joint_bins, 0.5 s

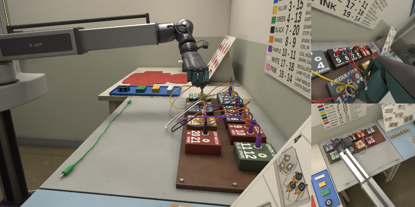R joints -13 94 258 -36 -84 76, 833 77 106, 0 0 -100, 47 -88 0, 5, tips 17 31 104, 18 65 105, 6 36 87, -9 31 78, -18 32 71. Torso joints 609. Base. Camera 848 -754 314, -20 93 -30, 98 20 -2

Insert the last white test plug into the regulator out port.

128 117 128 128 135 133 12 128 128 128 128 128 128 128 128 128 128 128 128 128 128 128 128 128 128 128
